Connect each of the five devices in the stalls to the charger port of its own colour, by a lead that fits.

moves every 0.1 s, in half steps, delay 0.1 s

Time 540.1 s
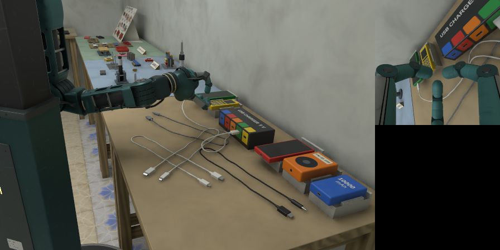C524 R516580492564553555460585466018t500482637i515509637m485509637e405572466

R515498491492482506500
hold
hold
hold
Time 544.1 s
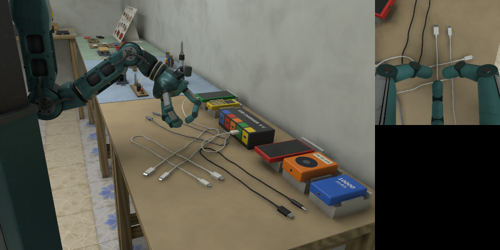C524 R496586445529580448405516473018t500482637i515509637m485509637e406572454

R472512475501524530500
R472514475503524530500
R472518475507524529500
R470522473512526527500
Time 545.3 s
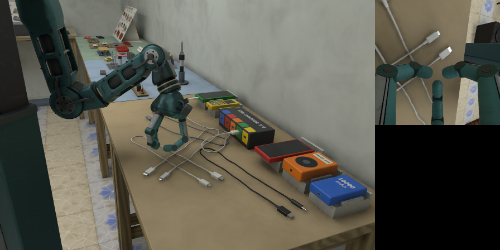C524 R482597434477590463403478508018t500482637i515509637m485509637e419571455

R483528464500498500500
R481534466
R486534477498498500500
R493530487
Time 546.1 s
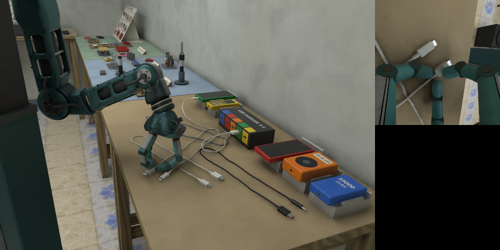C524 R478608426477590462403478507018t500482637i515509637m485509637e411572454

hold
Rt500502500i497498500m502499500
R498506500t500504500i495497500m504498500
Rt500504500
Rt500504501i496498500m504498501
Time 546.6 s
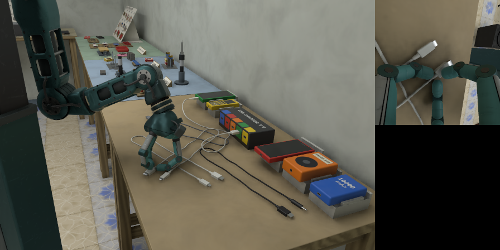C524 R478609426477590462403479507014t500485636i513508637m487507636e411572454

Rt500499500i499499499m499500500
Rt500507495i489494492m509495493
Rt500514488i481489482m518490482
Rt500518485i478487478m523487477
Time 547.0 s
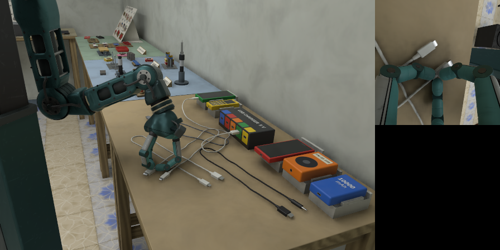C524 R478609426477590462403478507003t500488635i507504633m491505634e411572454

Rt500518485i480488480m523487477
Rt500518485
Ri479488480
R500502500t500519485i478488479m524486476
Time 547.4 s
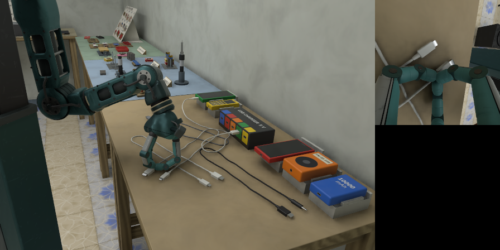C524 R478609426477590462403478507001t500490635i505503632m491505634e411572454

R500496500t500519484i478487478
R498488500m525486474
R500480500t500519484i478488479m524486476
R500472500t500516487i482489483m521488481
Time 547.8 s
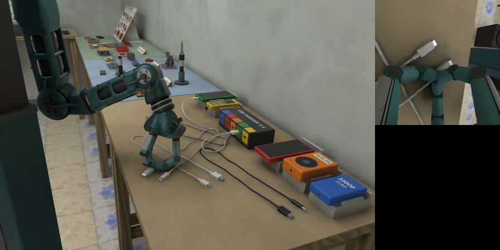C524 R478607426477590462403478507000t500491636i505503634m491505636e412572454

R500464500t500515488i483490485m520489482
R500462500
R500476500t500516487i482490483m520488481
hold
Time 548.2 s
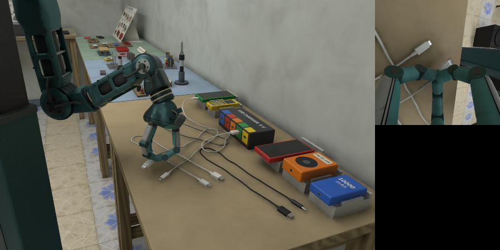C524 R478600426477590462403479507000t500491637i505503635m492505636e414572454

hold
R505490510500484502500
R510482521500468502500
R513482529498462502500
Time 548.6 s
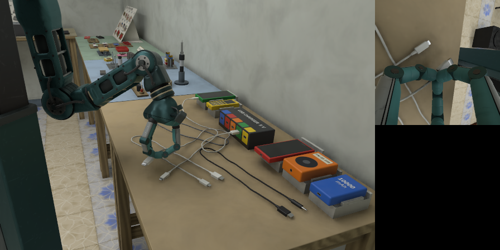C524 R478599427478590461403478503000t500491637i505503635m492505637e414572454

R515488533498460502500
R517492536498460500500
R517494536500462500500t500517486i481489482m522487479
R517494536500462500500t500516487i482490483m521488481
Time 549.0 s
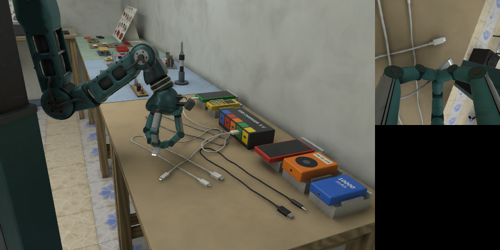C524 R482596434490589455406477475000t500491637i505503635m492505637e413572455

R517496534498462502500t500517486i481489482m522487479
R517498534498462502500t500516486i482489482m521488480
R519498534500462500500t500517485i480489481m522487478
R519498534500462500500t500516486i481489482m521488480
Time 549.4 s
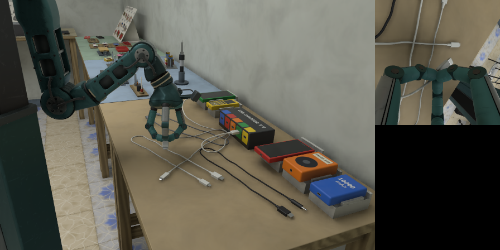C524 R486595441503588452417475449000t500491637i505503635m492505637e413572455

R517498534498462500500t500517485i480489481m522487478
R517500534498462500500m522487479
R517500532498462500500t500517486i481489482m521488480
R519500532500462500500
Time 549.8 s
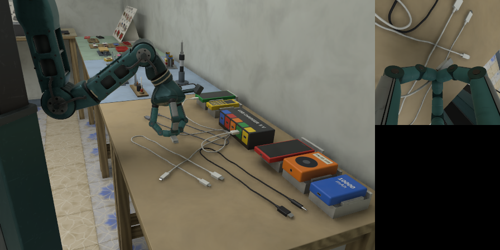C524 R491595449516587454435474428000t500491637i505503635m492505637e413572455

R519502532500462498500
R517502530500462498500
R518502528498462500500
R520502528498462500500t500518485i480488480m523487478
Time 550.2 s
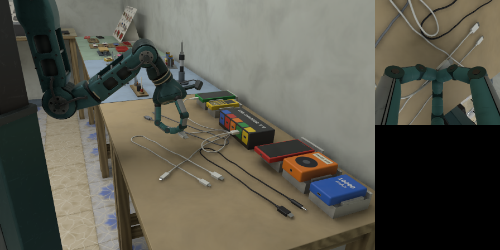C524 R496595457531587461461474411000t500491638i505503636m492505637e414572456

R519504530500462500500
R520504528500462498500
R520502528498460498500m523487477
R520502528498460498500i480489481m522487479
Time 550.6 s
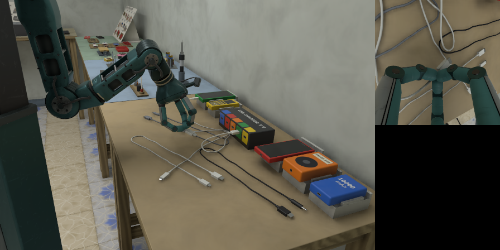C524 R500595462541586469485473405000t500491638i505503636m492505638e416572456

R520504528500462498500t500518484i479488479m523487477
R522504526500462498500t500518485i480488480
R522506526500462498500t500517485m522487478
R522506526500462500500
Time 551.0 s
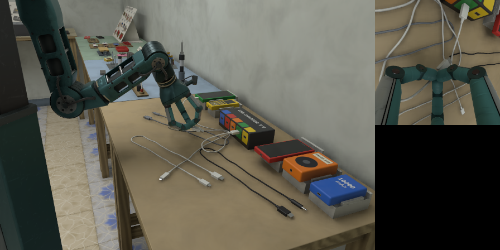C524 R504596469550585482513472405000t500491638i505503636m492505638e419571456

R524506526498462498500
R524506526498462498500
R526506526500462498500
R528508525500462498500
